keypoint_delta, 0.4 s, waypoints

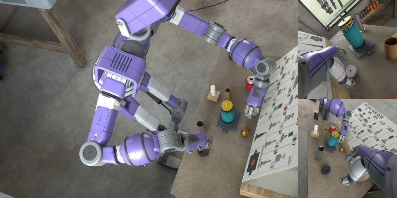R -116 1344 607, 1 100 0, 92 0 40, 58, tips 15 10 124, 24 84 126, 6 83 125, -10 40 66. L 135 1496 841, 1 100 -3, 52 2 85, 69, tips 15 -5 125, 24 -89 126, 6 -89 126, -10 -40 66. Base. Camera 1527, -20 82 53, 97 23 0

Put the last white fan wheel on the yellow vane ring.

R500500500t500500500i500500500m500500500r500500499 L500518499494500490507500511t500496500i500506500m500509500r500500500 B500500500
